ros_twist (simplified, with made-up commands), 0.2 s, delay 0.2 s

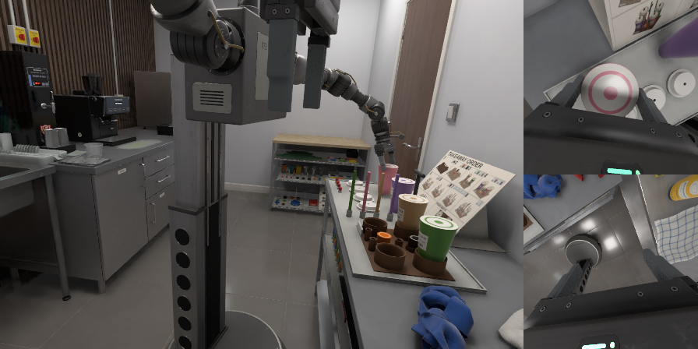R 372 -511 460, 0 0 -100, 0 -100 0, 110. L 511 672 151, 34 -16 -93, -43 -90 0, 90. Base. Camera 462 -822 463, -37 89 -27, 92 39 5

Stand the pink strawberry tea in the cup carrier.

right_twist: {linear: {x: 0.000, y: 0.000, z: 0.000}, angular: {x: 0.00, y: 0.00, z: 0.00}}
right_gripper: {position: 0.110}
left_twist: {linear: {x: 0.007, y: -0.166, z: 0.175}, angular: {x: 0.00, y: 0.01, z: 0.40}}
left_gripper: {position: 0.082}
cmd_vel: {linear: {x: 0.000, y: 0.000}, angular: {z: 0.00}}
